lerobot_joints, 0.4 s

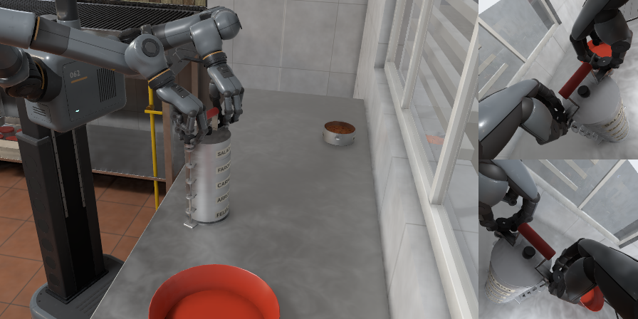R joints 137 70 -123 121 90 -48 67, 577 -112 266, -1 0 -100, 99 15 -1, 19, tips 16 29 123, 25 64 124, 6 64 124, -13 41 59. L joints 96 61 -71 94 -96 70 -140, 580 34 266, 0 1 -100, -95 31 0, 19, tips 17 -29 123, 25 -64 125, 6 -65 124, -13 -40 59. Torso joints 671. Base. Camera 1217 -935 764, -45 75 -47, 85 53 3
{"right_j1.pos": 137.0, "right_j2.pos": 70.4, "right_j3.pos": -123.1, "right_j4.pos": 121.1, "right_j5.pos": 89.6, "right_j6.pos": -47.9, "right_j7.pos": 67.1, "right_grip.pos": 20, "right_thumb_x.pos": 16.4, "right_thumb_y.pos": 28.9, "right_thumb_z.pos": 123.1, "right_index_x.pos": 25.1, "right_index_y.pos": 64.2, "right_index_z.pos": 124.0, "right_middle_x.pos": 5.6, "right_middle_y.pos": 64.4, "right_middle_z.pos": 123.8, "right_ring_x.pos": -13.3, "right_ring_y.pos": 40.5, "right_ring_z.pos": 59.2, "left_j1.pos": 96.4, "left_j2.pos": 60.5, "left_j3.pos": -70.9, "left_j4.pos": 93.9, "left_j5.pos": -96.1, "left_j6.pos": 70.2, "left_j7.pos": -140.3, "left_grip.pos": 20, "left_thumb_x.pos": 16.9, "left_thumb_y.pos": -29.1, "left_thumb_z.pos": 122.9, "left_index_x.pos": 25.1, "left_index_y.pos": -64.3, "left_index_z.pos": 124.6, "left_middle_x.pos": 5.6, "left_middle_y.pos": -65.0, "left_middle_z.pos": 124.1, "left_ring_x.pos": -13.3, "left_ring_y.pos": -40.4, "left_ring_z.pos": 59.4, "t1.pos": 671.1, "forward.pos": 0.0, "left.pos": 0.0, "turn_left.pos": 0.0}

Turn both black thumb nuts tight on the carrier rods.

{"right_j1.pos": 141.2, "right_j2.pos": 55.6, "right_j3.pos": -124.6, "right_j4.pos": 115.8, "right_j5.pos": 94.7, "right_j6.pos": -68.2, "right_j7.pos": 108.1, "right_grip.pos": 5, "right_thumb_x.pos": 18.3, "right_thumb_y.pos": 40.9, "right_thumb_z.pos": 120.3, "right_index_x.pos": 25.1, "right_index_y.pos": 58.7, "right_index_z.pos": 123.1, "right_middle_x.pos": 5.6, "right_middle_y.pos": 58.4, "right_middle_z.pos": 121.9, "right_ring_x.pos": -13.3, "right_ring_y.pos": 41.5, "right_ring_z.pos": 57.2, "left_j1.pos": 90.1, "left_j2.pos": 61.7, "left_j3.pos": -66.7, "left_j4.pos": 90.6, "left_j5.pos": -85.1, "left_j6.pos": 64.4, "left_j7.pos": -168.2, "left_grip.pos": 5, "left_thumb_x.pos": 18.5, "left_thumb_y.pos": -38.4, "left_thumb_z.pos": 120.6, "left_index_x.pos": 24.1, "left_index_y.pos": -57.2, "left_index_z.pos": 122.6, "left_middle_x.pos": 5.6, "left_middle_y.pos": -60.6, "left_middle_z.pos": 122.6, "left_ring_x.pos": -13.3, "left_ring_y.pos": -41.4, "left_ring_z.pos": 57.1, "t1.pos": 671.2, "forward.pos": 0.0, "left.pos": 0.0, "turn_left.pos": 0.0}
